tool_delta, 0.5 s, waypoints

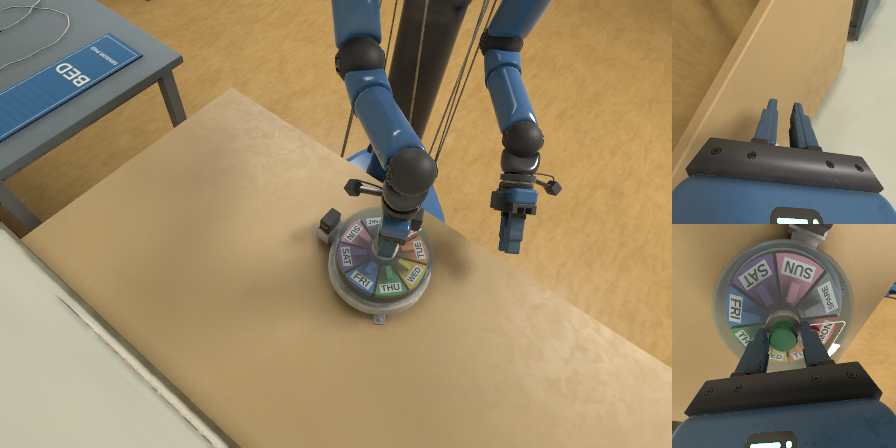R 153 755 424, 0 100 1, 19 -1 98, 45. L 418 787 435, -5 60 -80, -2 -80 -60, 21. Base. Camera 1677, 6 85 52, 100 -7 0

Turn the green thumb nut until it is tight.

R499500501501500383500 L500500500 B500500500
